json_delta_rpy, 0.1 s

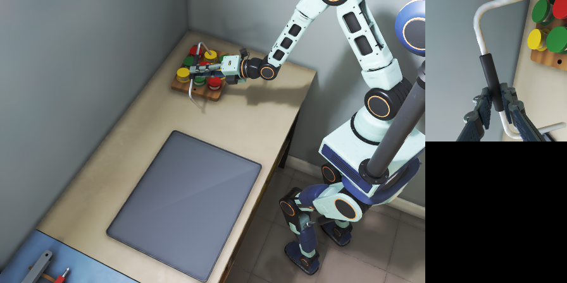R 600 293 969, 77 54 -35, -8 -46 -88, 19. Base. Camera -281 912 2072, 45 -35 -82, -62 -79 0

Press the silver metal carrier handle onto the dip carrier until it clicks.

{"arm": {"position": {"x": 7.7, "y": -10.5, "z": -0.7}, "rotation": {"roll": 3.6, "pitch": 0.3, "yaw": -1.6}, "grip": 0.07}}
